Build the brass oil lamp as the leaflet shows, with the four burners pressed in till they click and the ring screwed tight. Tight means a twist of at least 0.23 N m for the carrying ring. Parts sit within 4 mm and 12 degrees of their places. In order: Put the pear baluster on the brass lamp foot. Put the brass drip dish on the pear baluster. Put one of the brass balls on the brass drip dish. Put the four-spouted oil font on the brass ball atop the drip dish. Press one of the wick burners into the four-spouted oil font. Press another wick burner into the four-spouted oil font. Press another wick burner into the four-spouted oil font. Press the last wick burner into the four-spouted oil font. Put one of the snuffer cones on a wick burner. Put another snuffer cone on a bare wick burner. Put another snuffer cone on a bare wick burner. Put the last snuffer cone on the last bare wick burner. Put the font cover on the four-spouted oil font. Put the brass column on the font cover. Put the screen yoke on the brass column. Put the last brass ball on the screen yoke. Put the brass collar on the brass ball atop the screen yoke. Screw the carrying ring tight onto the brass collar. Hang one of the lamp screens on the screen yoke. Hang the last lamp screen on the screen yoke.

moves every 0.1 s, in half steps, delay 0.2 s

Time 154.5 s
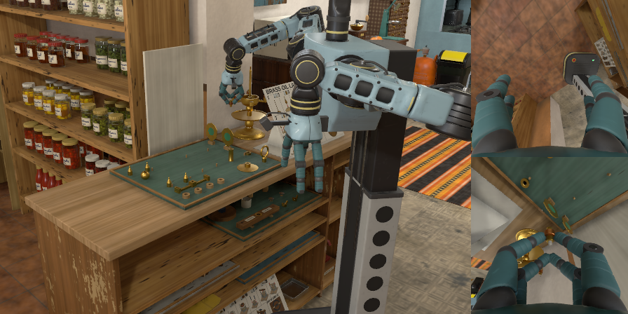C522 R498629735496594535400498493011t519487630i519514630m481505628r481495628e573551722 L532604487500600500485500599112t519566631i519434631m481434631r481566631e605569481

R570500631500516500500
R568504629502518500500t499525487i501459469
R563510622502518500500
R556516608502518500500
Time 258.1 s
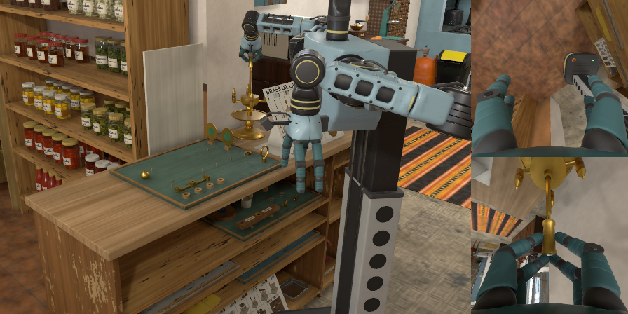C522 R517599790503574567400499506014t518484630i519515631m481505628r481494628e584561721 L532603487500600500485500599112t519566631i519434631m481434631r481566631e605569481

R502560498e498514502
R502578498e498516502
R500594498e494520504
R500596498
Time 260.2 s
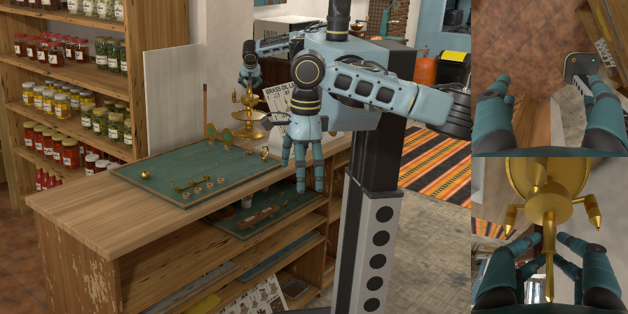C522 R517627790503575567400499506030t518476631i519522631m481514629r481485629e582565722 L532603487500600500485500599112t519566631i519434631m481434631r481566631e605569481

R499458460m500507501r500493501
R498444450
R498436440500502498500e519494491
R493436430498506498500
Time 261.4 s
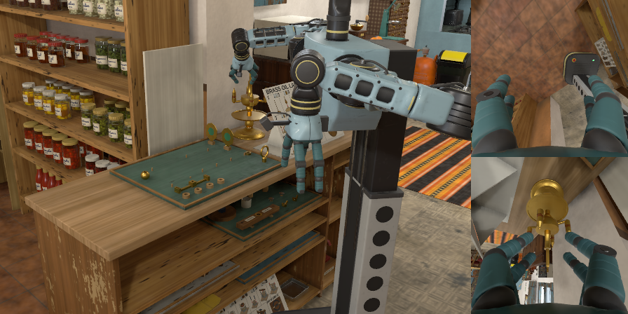C522 R508617754512581558403499522046t518469631i519531631m481530631r481469631e575565724 L532604487500600500485500599112t519566631i519434631m481434631r481566631e605569481

R447564376484528505500
R447566376484528505500
R449564375484528505500
R449562375484526505500
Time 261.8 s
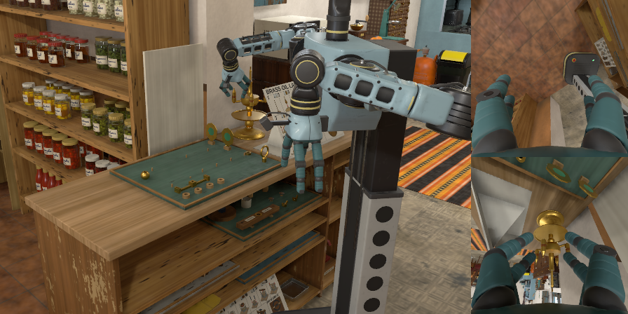C522 R499627734519585549407499537046t518469631i519531631m481530631r481469631e560568727 L532603487500600500485500599112t519566631i519434631m481434631r481566631e605569481

R449558373486524507500
R448556371486522507500
R450554369488520507500
R450552367488520505500
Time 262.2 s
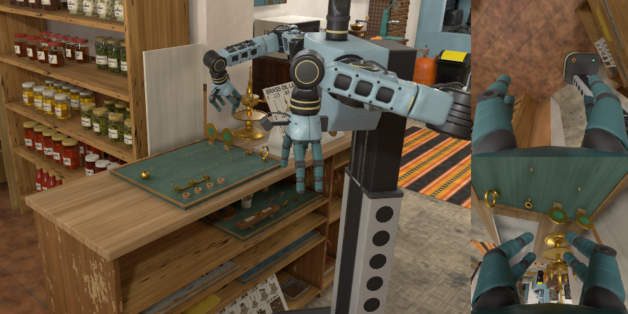C522 R491637714522589540413500550046t518469631i519531631m481530631r481469631e542570726 L532604487500600500485500599112t519566631i519434631m481434631r481566631e605569481

R450550367490518505500
R450548367492516505500
R450548367492512505500
R450546365494512504500e399530429
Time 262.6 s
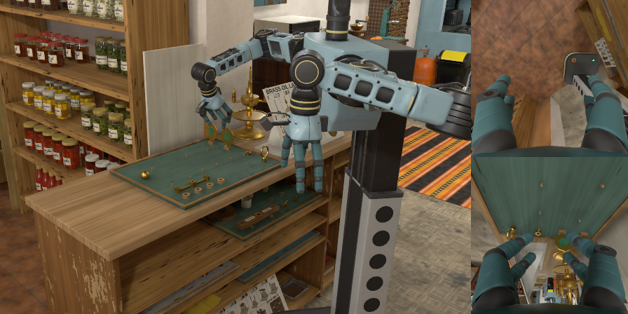C522 R482645693524591533419500559046t518469631i519531631m481530631r481469631e524575720 L532604487500600500485500599112t519566631i519434631m481434631r481566631e605569481

R452548367494510504500e402530419
R450548367494510506500e407530411
R452552367e417530406
R454554369496506504500
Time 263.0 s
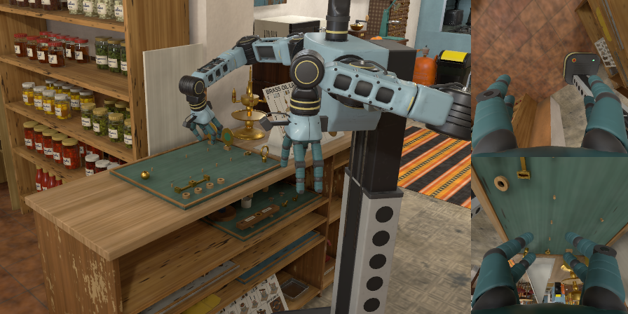C522 R475652675525592530423501563046t518469631i519531631m481530631r481469631e512578711 L532604487500600500485500599112t519566631i519434631m481434631r481566631e605569481

R459558381496506504500
R464560394
R476556424
R487546453498502502500
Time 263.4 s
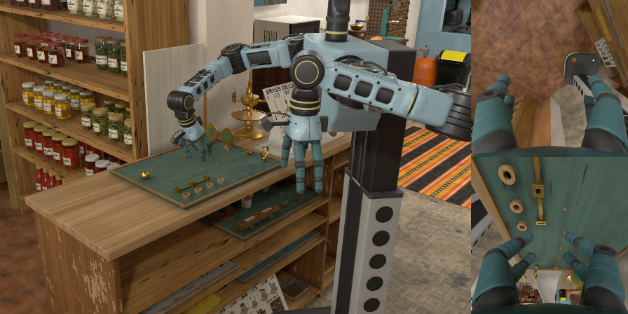C522 R466661652525593527425500567046t518469631i519531631m481530631r481469631e497586692 L532604487500600500485500599112t519566631i519434631m481434631r481566631e605569481

R494530478
hold
hold
hold
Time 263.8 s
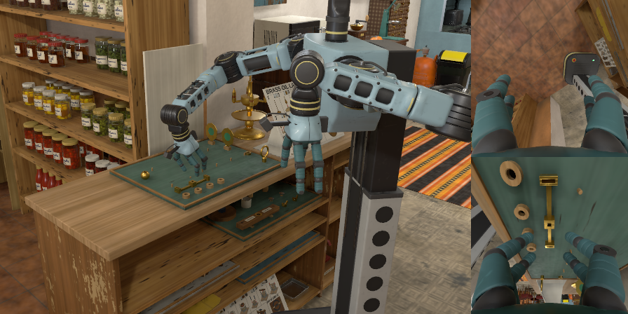C522 R464668644525593527426500568046t518469631i519531631m481530631r481469631e495589685 L532604487500600500485500599112t519566631i519434631m481434631r481566631e605569482

hold
hold
hold
R502500504
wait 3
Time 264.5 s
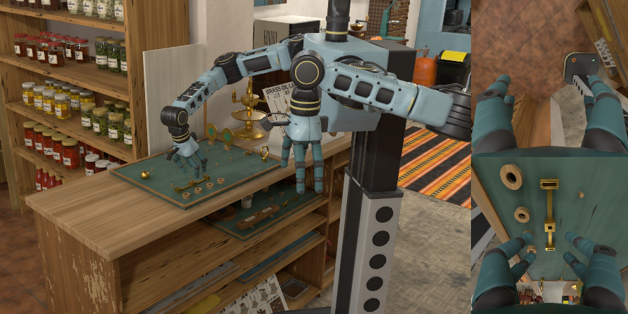C522 R464669644524593526426500567046t518469631i519531631m481530631r481469631e495589685 L532604487500600500485500599112t519566631i519434631m481434631r481566631e605569482

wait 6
R504514506t500504500i500495500m500495500r500505500
R507530510
R509546511t500504500i500495500r500505500
R511550513t500504500i500496500m500496500r500504500
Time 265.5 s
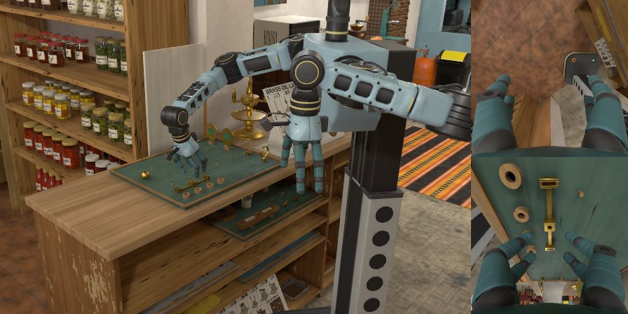C522 R464670644524593526426500568042t518471631i519529631m481528631r481471631e495590685 L532604487500600500485500599112t519566631i519434631m481434631r481566631e605569481

R509542509500498502500i500495499m500495499r500504499
R509530507t500512497i500481494m500481494r500519494
R506518504t500504499i500493498m500493498r500507498
Rt500499501i500504501m500504501r500496501
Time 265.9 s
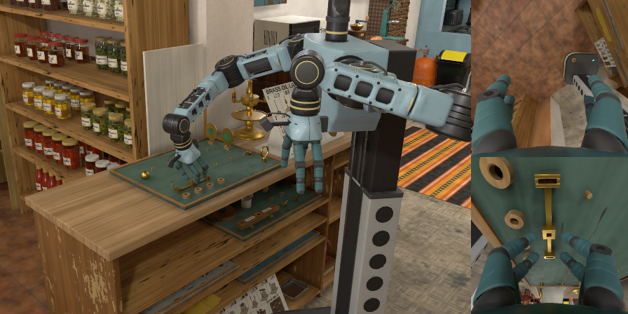C522 R465677646524593527426500567031t518476631i519523630m481523630r481477630e496593685 L532604487500600500485500599112t519566631i519434631m481434631r481566631e605569481

R502502502500500500500t500495502i500510503m500509503r500491503
hold
Ri500503501
hold
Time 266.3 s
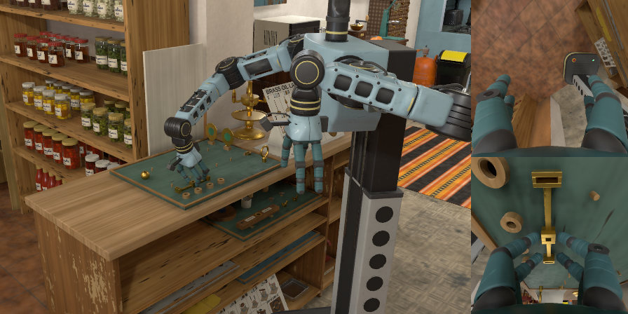C522 R466679646524593527426500567029t518477631i519522631m481521630r481478630e496594685 L532604487500600500485500599112t519566631i519434631m481434631r481566631e605569482

Rt500512500i500488500m500489500r500511500
hold
Rt500503499i500495499m500496499r500504499
Rt500509495i500484492m500485493r500515493
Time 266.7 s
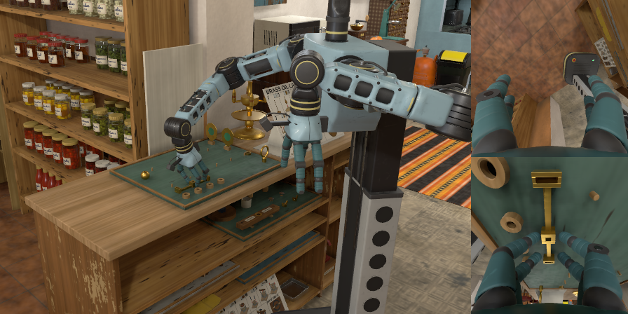C522 R466679646524593527426500567020t518482631i519519631m481518631r481482631e496594685 L532604487500600500485500599112t519566631i519434631m481434631r481566631e605569481

Rt500520489i500469482m500472483r500528483
Rt500526485i500462474m500465476r500535476
Rm500474481r500526481
Rt500526486i500461473m500472480r500528480
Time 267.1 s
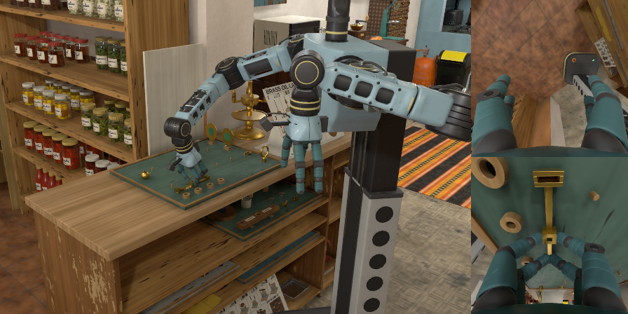C522 R466679646524593527426500567013t518486629i519515630m481505626r481495626e496594685 L532604487500600500485500599112t519566631i519434631m481434631r481566631e605569482

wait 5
R502494502
R502488502
R502482502
R502474502
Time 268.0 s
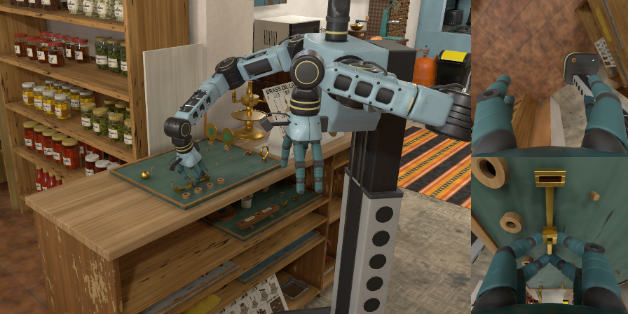C522 R466679646524593527426500567013t518486629i519515630m481505626r481495626e496593685 L532604487500600500485500599112t519566631i519434631m481434631r481566631e605569482

R500464502
R500458502
R502454502e497476510
R502458500
